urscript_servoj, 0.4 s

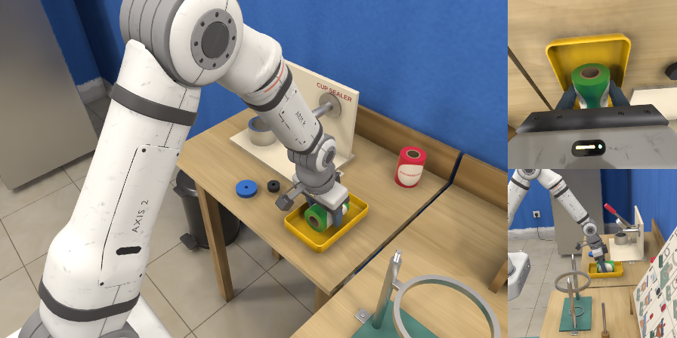R joints -5 31 118 -3 16 7, 577 38 31, 26 0 -97, -1 100 0, 58. Torso joints 449. Base. Camera 101 -325 697, 46 59 -67, 75 -66 -6
servoj([-0.0810, 0.5363, 2.0596, -0.0601, 0.2878, 0.1302])
rq_move(122)
set_torso([0.449])
set_base([0.000, 0.000, 0.0000])

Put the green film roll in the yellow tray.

servoj([-0.0811, 0.5356, 2.0612, -0.0601, 0.2866, 0.1305])
rq_move(87)
